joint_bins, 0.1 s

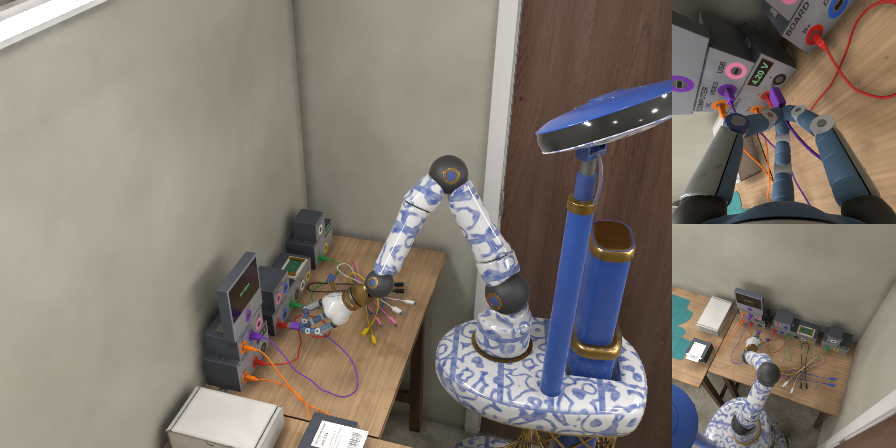R joints 37 30 54 134 36 -35 134, 578 78 947, 79 8 -61, -61 -5 -79, 0, tips 0 -7 145, 6 1 148, -6 1 148. Torso joints 507. Base. Camera 140 1453 2189, 20 -82 -54, -98 -21 -4

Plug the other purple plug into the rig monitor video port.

121 118 128 126 147 130 124 14 128 128 128 128 128 128 128 128 128 128 128 128 128
